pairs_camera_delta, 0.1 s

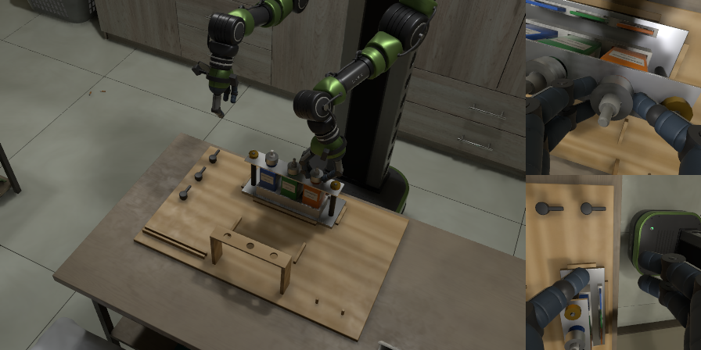R -107 -196 1625, 5 55 83, 35 -79 50, 42, tips 0 -30 146, 12 30 146, -12 29 147. L 147 -2 1555, -18 63 76, 92 37 -9, 29, tips 0 24 145, 12 -23 147, -12 -21 146. Base. Camera 1298, 1 -68 -73

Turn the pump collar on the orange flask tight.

R: position x=+0 y=+0 z=+0 grip=+1 thumb thumb_x=+0 thumb_y=+0 thumb_z=+0 index index_x=+0 index_y=+0 index_z=+0 middle middle_x=+0 middle_y=+1 middle_z=+0 | L: position x=+0 y=+0 z=+0 rotation rx=-0.4 ry=+23.6 rz=+25.2 grip=-15 thumb thumb_x=+0 thumb_y=-4 thumb_z=-1 index index_x=+0 index_y=+4 index_z=-1 middle middle_x=+0 middle_y=+2 middle_z=-1 | base forward=+0 left=+0 turn_left=+0.0
